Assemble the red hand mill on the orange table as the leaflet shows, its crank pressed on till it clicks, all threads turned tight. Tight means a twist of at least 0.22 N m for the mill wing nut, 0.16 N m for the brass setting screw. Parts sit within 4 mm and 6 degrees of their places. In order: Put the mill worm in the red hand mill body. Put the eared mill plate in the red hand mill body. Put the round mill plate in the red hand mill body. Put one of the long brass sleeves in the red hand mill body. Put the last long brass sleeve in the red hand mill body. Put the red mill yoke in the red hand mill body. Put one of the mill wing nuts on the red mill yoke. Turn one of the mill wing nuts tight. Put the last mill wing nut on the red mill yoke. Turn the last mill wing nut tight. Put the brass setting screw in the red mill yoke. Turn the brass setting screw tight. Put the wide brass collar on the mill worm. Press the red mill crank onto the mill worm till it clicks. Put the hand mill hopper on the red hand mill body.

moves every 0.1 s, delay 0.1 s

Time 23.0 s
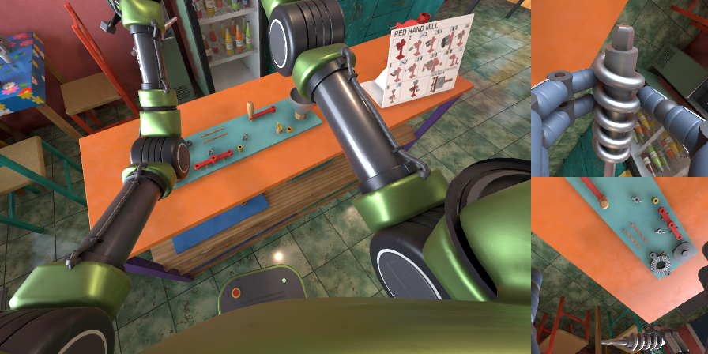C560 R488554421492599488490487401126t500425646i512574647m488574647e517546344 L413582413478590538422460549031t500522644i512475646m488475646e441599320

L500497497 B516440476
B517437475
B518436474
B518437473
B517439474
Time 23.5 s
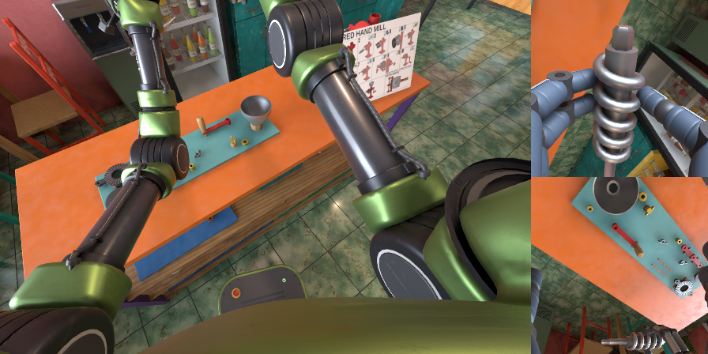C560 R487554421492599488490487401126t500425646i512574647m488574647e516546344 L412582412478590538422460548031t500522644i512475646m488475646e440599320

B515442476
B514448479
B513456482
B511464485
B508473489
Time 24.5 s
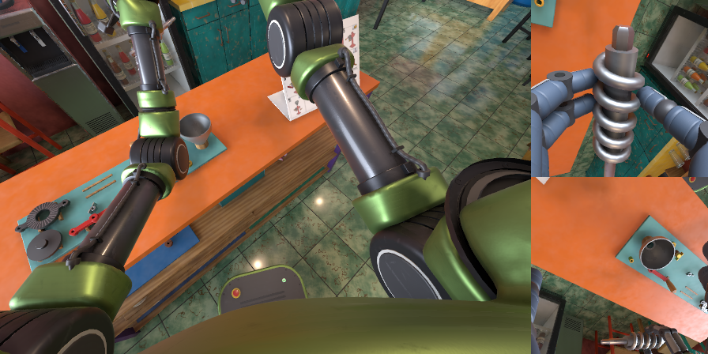C559 R487553421492599488490487401126t500425646i512574647m488574647e517546346 L412581413478590539422460548031t500522644i512475646m488475646e441599322

B523474488
B529467484
B535461481
B539456478
B541453477
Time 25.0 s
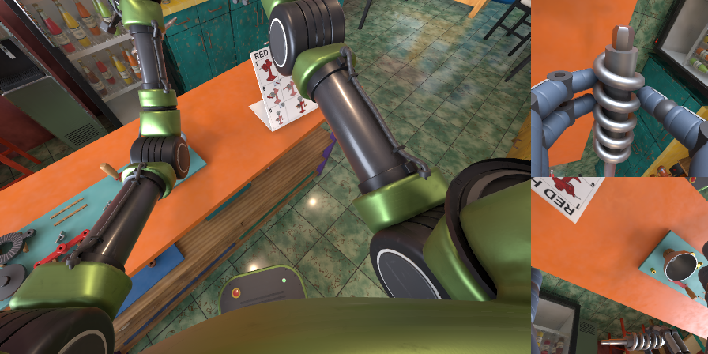C560 R488554421492599488490487401126t500425646i512574647m488574647e517546344 L412582413478590538422460549031t500522644i512475646m488475646e441599320

B542452476
Lt500461479m500540479 B544450475
B544450475
B543451476
B541453477
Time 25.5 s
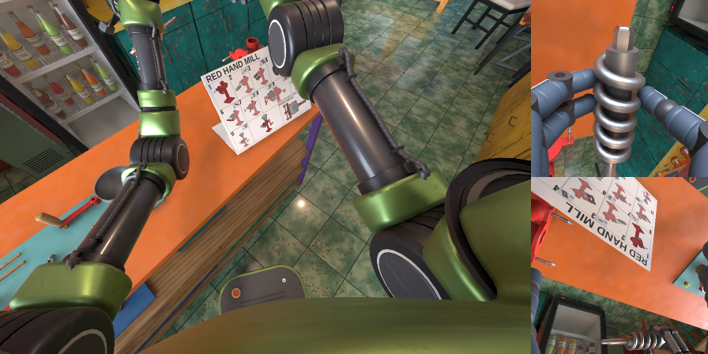C560 R487554421492599488490487401126t500425646i512574647m488574647e516546344 L412582412478590538422460548031t500523644i512475646m488475646e440599320

B538457478
B533463481
B528469484
B522475487
B516482491
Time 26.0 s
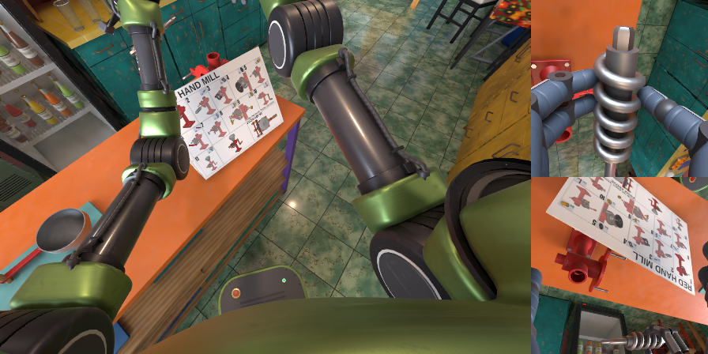C560 R487554420491599488490487401126t500425646i512574647m488574647e515547343 L412582412478590538422460548031t500523644i512475646m488475646e440599319

B509490495
hold
hold
hold
hold
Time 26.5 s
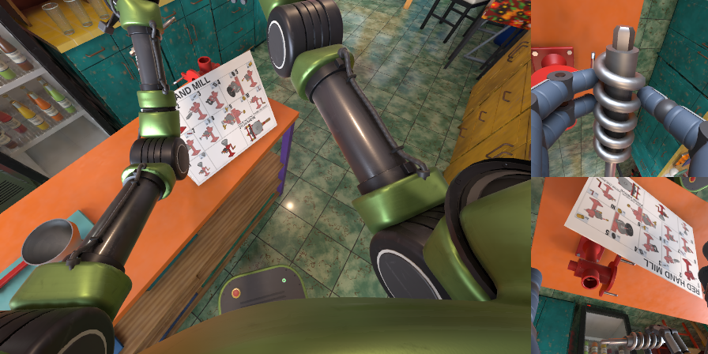C560 R487553421492599488490487401126t500425646i512574647m488574647e516547344 L412582412478590539422460548031t500523644i512475646m488475646e441599320

hold
hold
hold
hold
R500498496
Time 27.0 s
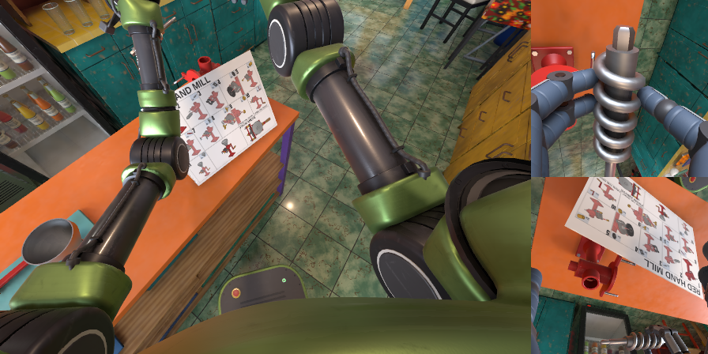C560 R487554421492599488490487401126t500425646i512574647m488574647e516546344 L412582412478590538422460548031t500523644i512475646m488475646e440599320

hold
hold
hold
hold
L501505496499500500500
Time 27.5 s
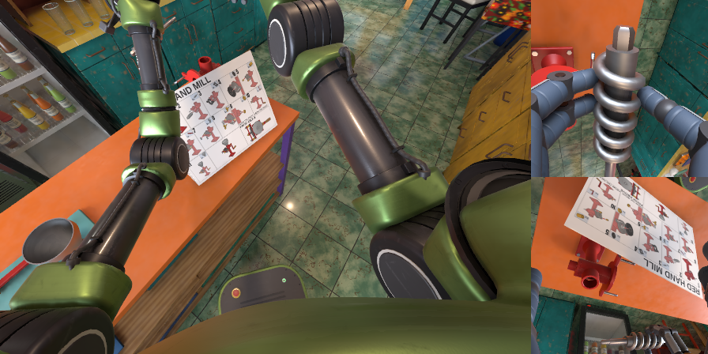C560 R487554421492599488490487401126t500425646i512574647m488574647e516546344 L412582413478590538422460548031t500523644i512475646m488475646e440599320

L501513493498500499500
L501523489497501499500
L500527486497502498500
L499533481498502498500
L497537479498502498500
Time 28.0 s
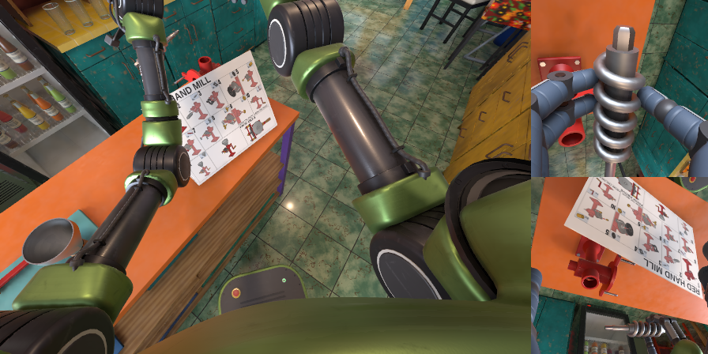C560 R487554421492599488490487401126t500425646i512574647m488574647e516546344 L412592409480591535422463551031t500523644i512475646m488475646e440606316

L497542477497502498500
L497545478494501498500
L499548479491501498500
L501549482489500498500
L505547487488500498500
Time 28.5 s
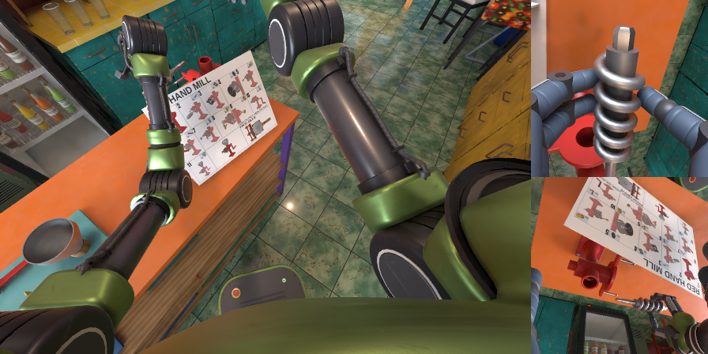C560 R487554421492599488490487401126t500425646i512574647m488574647e516546344 L411612400483595527422471556031t500523644i512475646m488475646e439619308

L508541494489499498500
L513528504492499499500
L517516514495499500500
L520505521498500500500
L521500524
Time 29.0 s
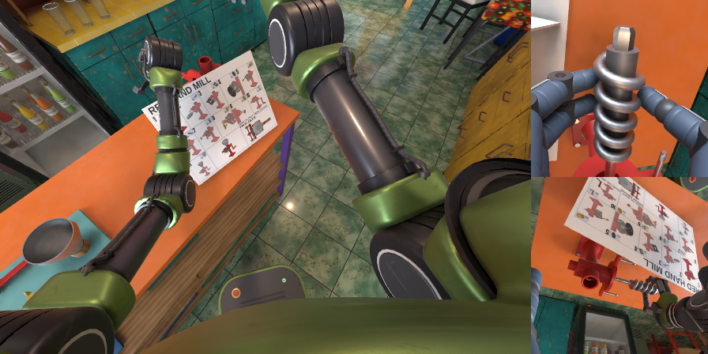C560 R487554421492599488490487401126t500425646i512574647m488574647e516546344 L416625403484598515421478558031t500523644i512475646m488475646e441618309

L519498523
L518497522
L515496518
L512497513
L507497507
